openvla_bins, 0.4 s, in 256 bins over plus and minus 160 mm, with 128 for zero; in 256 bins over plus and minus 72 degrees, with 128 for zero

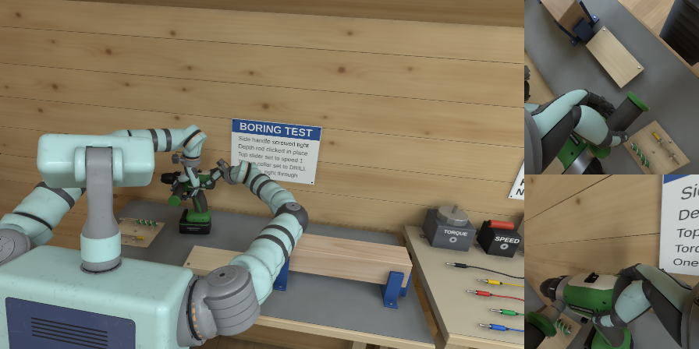R -210 24 1213, -86 46 22, 0 -44 90, 53, tips 13 8 104, 18 73 105, 4 73 106. L -282 62 1113, -73 60 33, -68 -66 -31, 30, tips 14 -18 105, 19 -60 105, 4 -61 104. Base. Camera 776, 5 -90 -43

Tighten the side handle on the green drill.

128 128 128 128 128 128 121 128 128 128 128 128 128 128 128 128 127 128 128 127 141 101 134 128 133 128 127 125 128 128 123 129 128 128 128
